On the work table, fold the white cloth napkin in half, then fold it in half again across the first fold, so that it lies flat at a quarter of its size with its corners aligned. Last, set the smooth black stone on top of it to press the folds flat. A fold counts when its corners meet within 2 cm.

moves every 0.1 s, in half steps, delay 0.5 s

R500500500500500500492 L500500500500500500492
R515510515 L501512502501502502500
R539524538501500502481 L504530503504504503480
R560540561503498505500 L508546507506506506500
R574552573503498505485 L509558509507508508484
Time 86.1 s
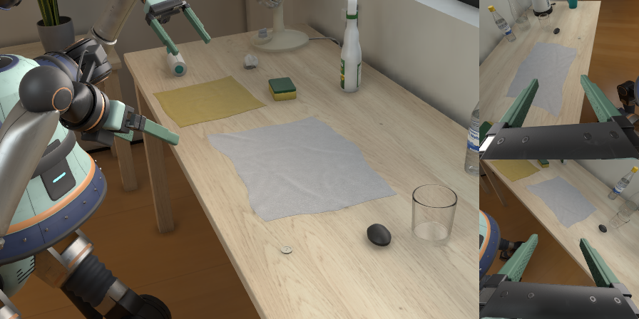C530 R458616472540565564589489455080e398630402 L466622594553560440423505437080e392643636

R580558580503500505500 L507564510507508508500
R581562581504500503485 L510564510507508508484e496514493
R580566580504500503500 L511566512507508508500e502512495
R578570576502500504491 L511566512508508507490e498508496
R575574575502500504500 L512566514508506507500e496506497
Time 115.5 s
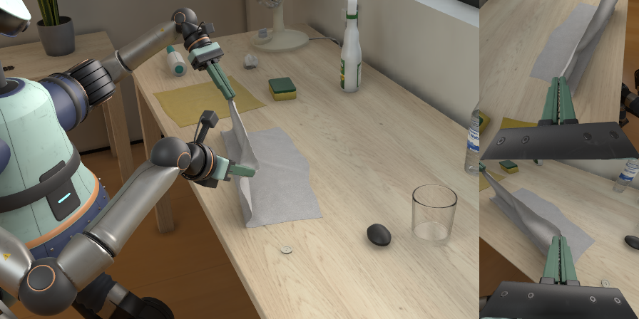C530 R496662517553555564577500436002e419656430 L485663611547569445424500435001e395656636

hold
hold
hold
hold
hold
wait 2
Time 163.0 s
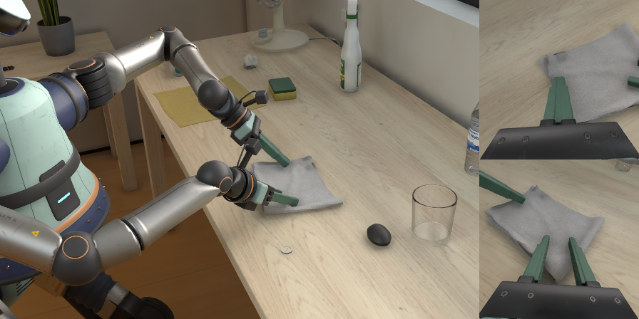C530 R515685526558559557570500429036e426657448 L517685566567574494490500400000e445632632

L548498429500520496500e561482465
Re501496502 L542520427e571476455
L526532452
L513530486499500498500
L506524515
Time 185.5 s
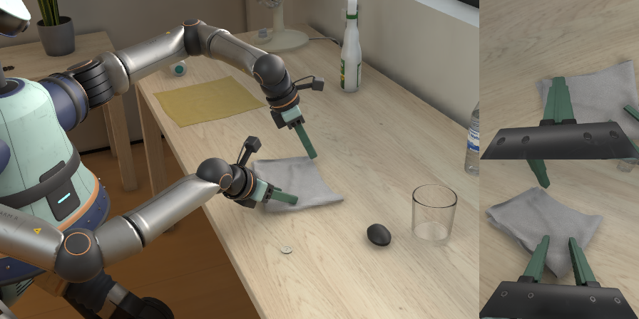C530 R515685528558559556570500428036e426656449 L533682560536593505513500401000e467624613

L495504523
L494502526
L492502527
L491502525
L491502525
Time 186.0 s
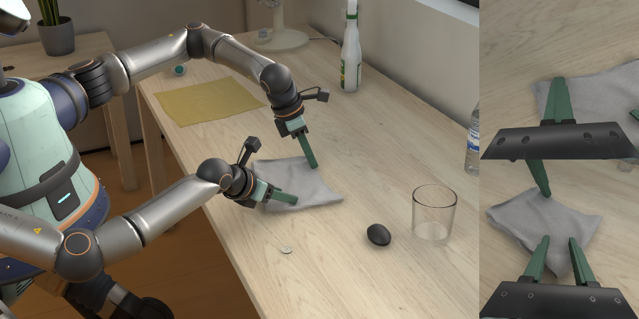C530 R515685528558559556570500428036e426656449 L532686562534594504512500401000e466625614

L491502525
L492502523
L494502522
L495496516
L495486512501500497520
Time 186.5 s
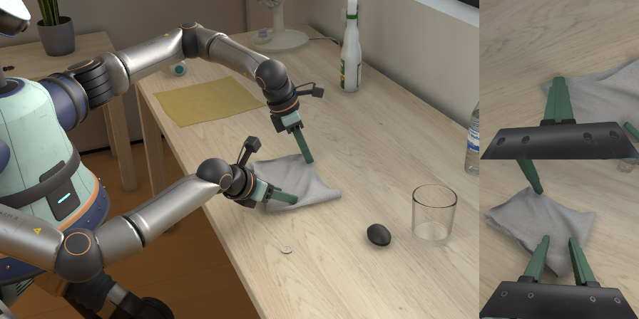C530 R515685529558559557570500429036e426656449 L530686569534594504513500401000e462626619

L496468509500500488500
L494456510502500478540
L496450505504500473540
L496454497504500475500
L500472496503500485500
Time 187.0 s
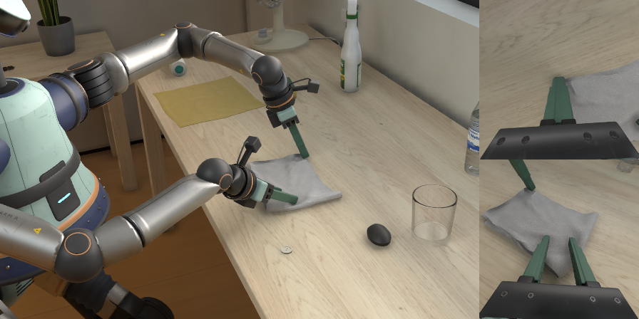C530 R515685529558559557570500429036e426656449 L528685574534594504512500401000e458627622

hold
L500500500
L500500500
R499502498 L503498496499502498500
R495474491 L511488474497516495500
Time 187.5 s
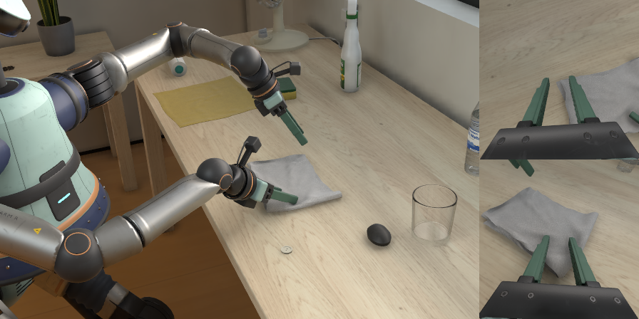C530 R515685529558559556570500429036e426656449 L527674574552585507513500401045e453628627

R489442481498502501500 L519474447495532491500
R480416463498506501500 L529464423494546489500
R473408446499510503500 L535460406492554489505
R468412429499514503500 L537466396491556487500
R462424418497518504500e481474435 L539472392491558484506e531484469
R460436410497520504500e473480433 L540480389491558484500
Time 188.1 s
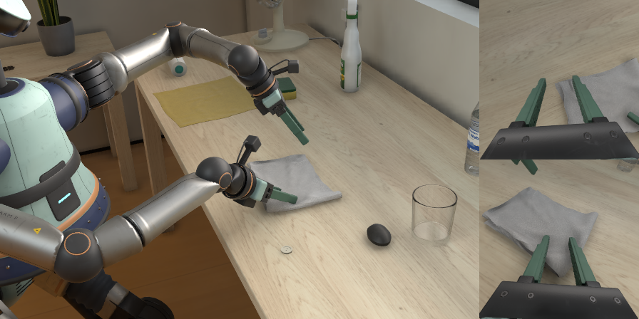C530 R514681527558559556570500428036e427654446 L529672571555584501504498400049e454627626

R461446403498520505503 L541484387490556485504
R459454399498520505500 L542494384490554485500
R456460399497518504500 L542502381492554486504
R454462395497514504500 L544512380492552486500
R454464391499512503500 L545522382492548486500
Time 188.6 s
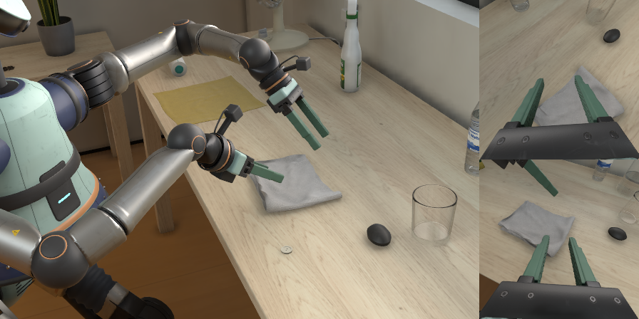C530 R505659510563561547560500420036e422645429 L538663544556576466454494411058e462623618

R454468395499510503500 L538536399494538489500
R455470397499508503500 L531544415495528491500
R456474403 L524548435497518495500
R461482416 L516544459498508496500
R470486432500502500500 L509528479
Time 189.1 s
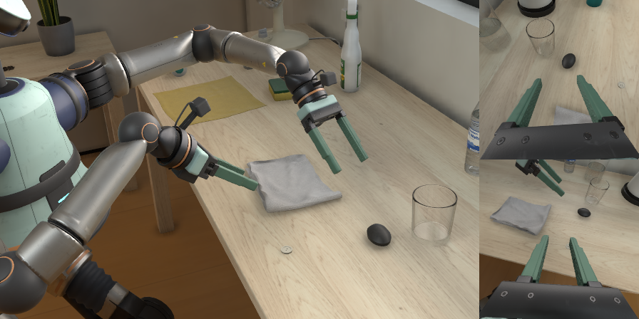C530 R493647482568564536546500411039e410641411 L550663512540566436417497445066e476627597

R477488449 L503510494
R486494471
hold
hold
hold
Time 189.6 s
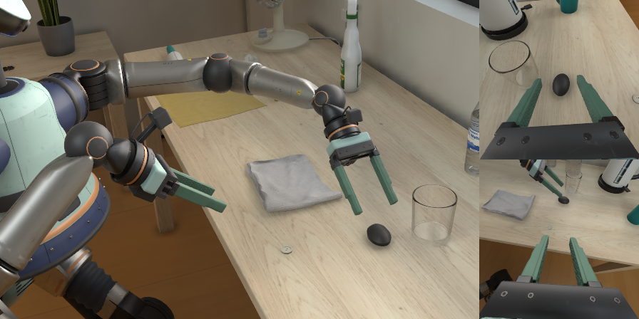C530 R482640457569564532542500409039e393639399 L556674494529562427407500462066e482635579

L503516489
L506534481
L504542482
L502534492
L500520496
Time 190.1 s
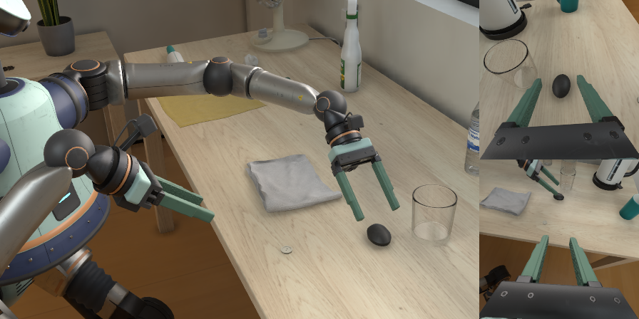C530 R479639452570564532541500409039e390639397 L557674493530562427407500462066e482635579

hold
hold
hold
hold
L501502502
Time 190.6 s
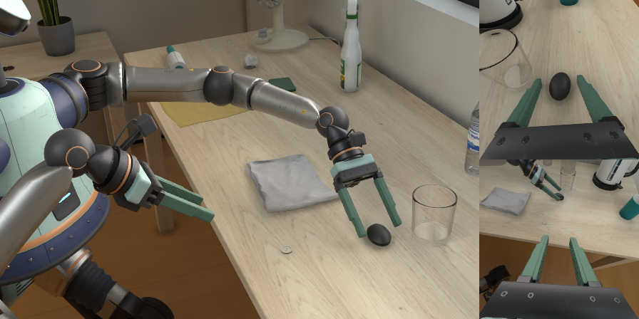C530 R479639452570565532541500409039e390639397 L558682490530562427408500462066e482640575

L500508500
L500512500
L500512500
L500512500
L499512498
L500510500
L500510500
L500500500
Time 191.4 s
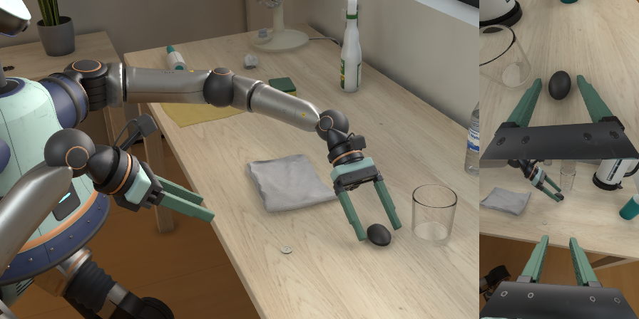C530 R479639452570565532541500409039e390639397 L558684490530562427408500462066e482641575

hold
hold
hold
hold
hold
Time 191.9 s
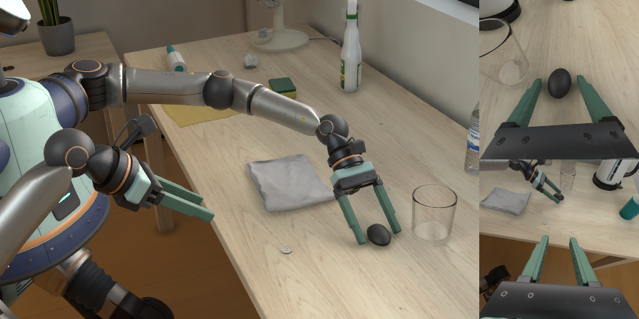C530 R479639452570564532541500409039e390639397 L558686490530561427408500462066e482642574

L500498500
L500496500500500500496
hold
L500498500500500500496
hold
L500500500500500500496
hold
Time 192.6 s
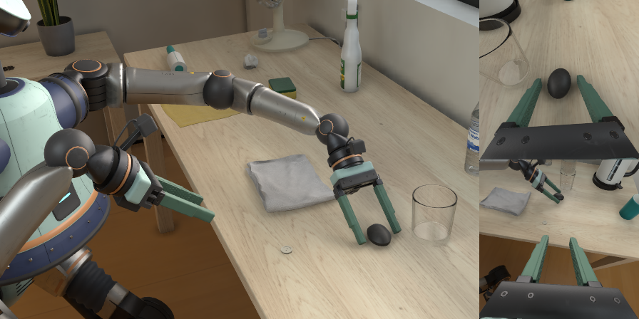C530 R479639452570565532541500409039e390639397 L557685490530562427408500462062e482641575

L500500500500500500496
hold
L500500500500500500496
hold
L500500500500500500496
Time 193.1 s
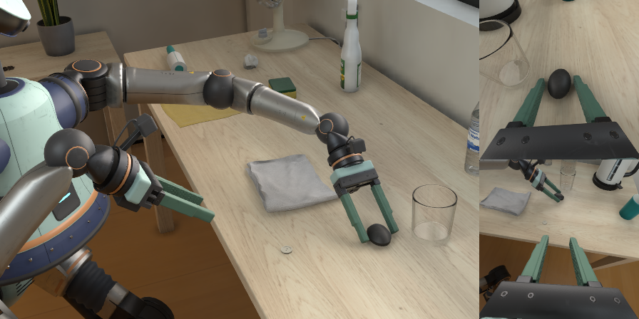C530 R479639452570565532541500409039e390639397 L557685490530562427408500462054e482641575

hold
L500500500500500500496
hold
L500500500500500500496
hold
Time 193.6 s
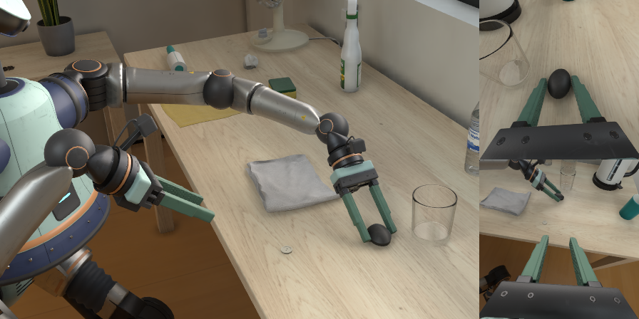C530 R479639452570565532541500409039e390639397 L557685490530562427408500462044e482641575

hold
L497468506501498502500
L492436514501496502500
L477416533501488502500
L461420553504480503500
L446432573505474504500
L438452582504470507500
L434470588504468507500
L433480594504466507500
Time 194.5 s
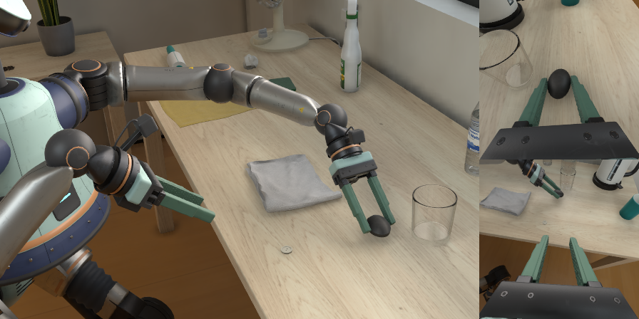C530 R479639452570564532541500409039e390639397 L556677492531562428409500460043e481634582

L431490595507464508500
L433498594507464508500
L433510594507464508500
L437522589506466506500
L448542576506472506500
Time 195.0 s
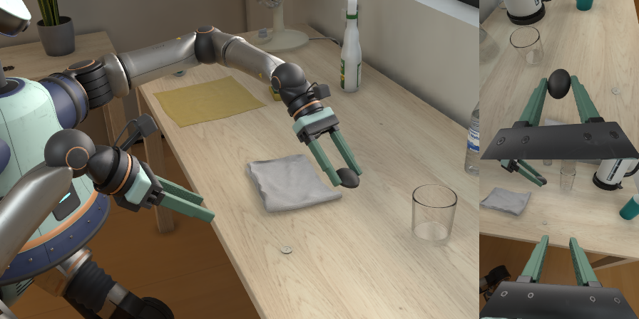C530 R479639452570564532541500409039e390639397 L541662513547566442423499436043e470622608

L461556558505478504500
L476560536504486503500
L487552518
L494530506
L498510501501500502500
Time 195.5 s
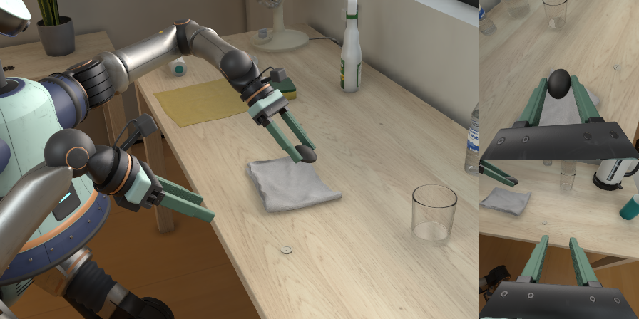C530 R479639452570564532541500409039e390639397 L523665538559571462447499415043e455627625

L500500500
hold
hold
L500504500
L500508500
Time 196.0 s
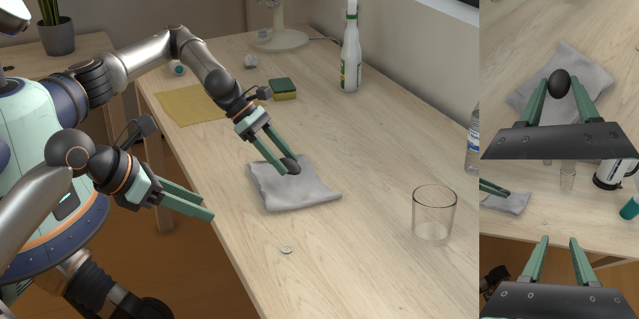C530 R479639452570565532541500409039e390639397 L518677545561573469455500411043e452629628

L500510500
L500512500
L500512500
L500512500
L500510500
L500510500
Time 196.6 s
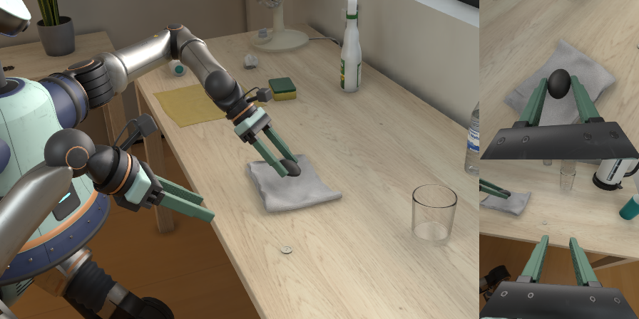C530 R479639452570565532541500409039e390639397 L519678545560573469455500411043e452630627

L500510500
L500510500
L500512500
L498512501
L498510501
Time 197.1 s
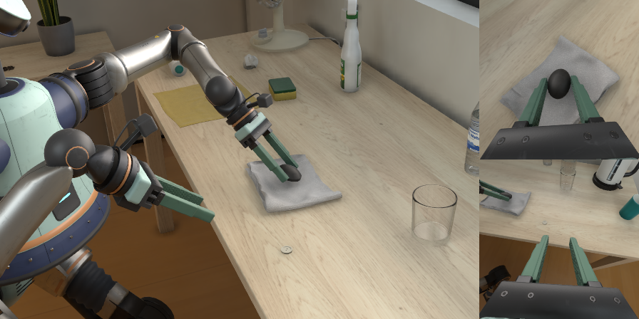C530 R479639452570565532541500409039e390639397 L519681545560573469455500411043e453630627

L500510500500500500506
L500512500
L500512500
L500500500500500500522
hold
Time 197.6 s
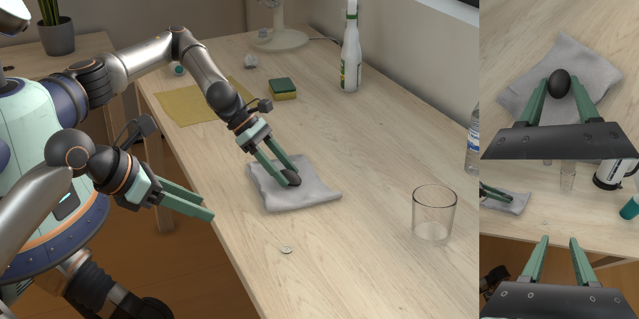C530 R479639452570565532541500409039e390639397 L519684545561573469455500411042e453631627

hold
hold
hold
hold
L493466504
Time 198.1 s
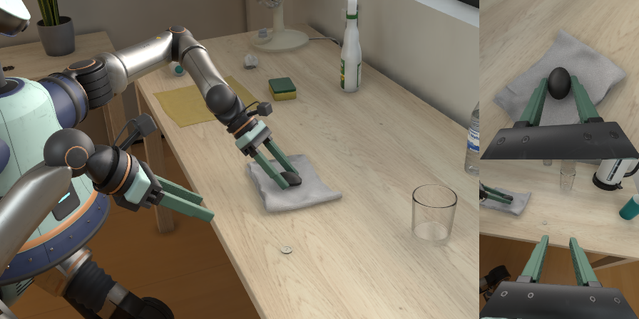C530 R479639452570564532541500409039e390639397 L519685545561573469455500411049e453631627

L488430507500500500506
L484402509
L482392510500500500511
L482394510
L484406509502500499504
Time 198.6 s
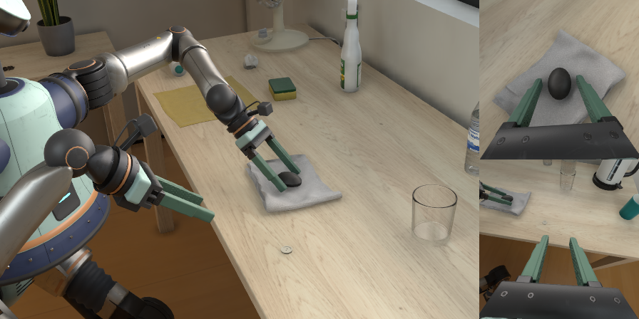C530 R479639452570565532541500409039e390639397 L518683545561573469455500411064e452631628

L488424507
L491440505
L495468503
hold
hold
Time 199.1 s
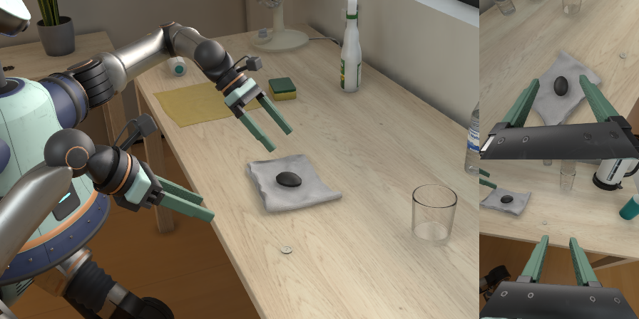C530 R479639452570564532541500409039e390639397 L513656547561573469455500411080e449628630

hold
hold
hold
hold
hold
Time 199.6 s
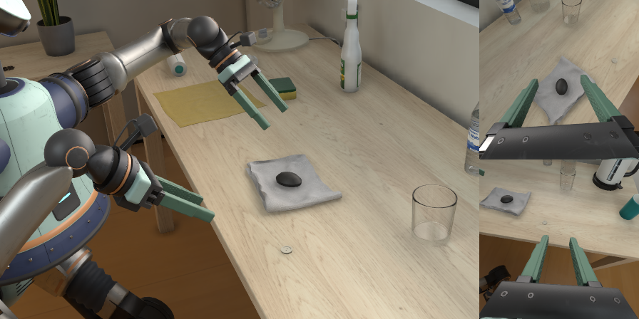C530 R479639452570565532541500409039e390639397 L512648548561573469455500411080e450627629

hold
hold
hold
hold
hold
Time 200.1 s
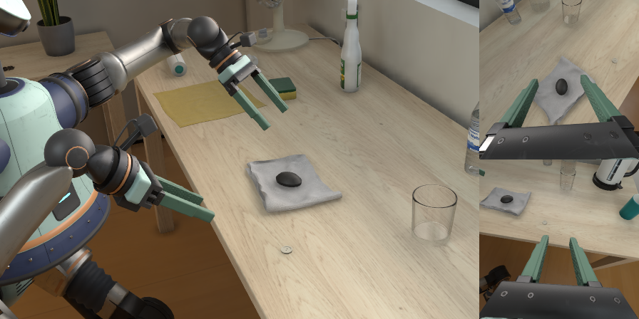C530 R479639452570565532541500409039e390639397 L512648548561573469455500411080e450627629

hold
hold
hold
hold
hold
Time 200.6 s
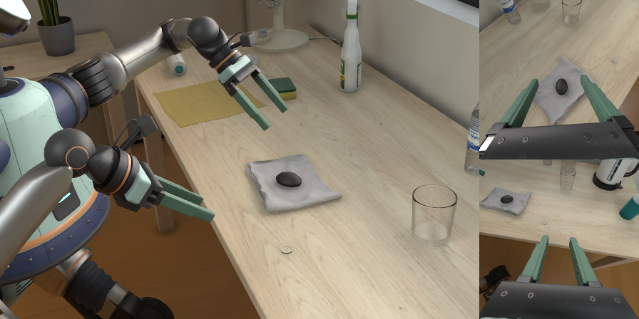C530 R479639452570565532541500409039e390639397 L512648548561573469455500411080e450627629

done
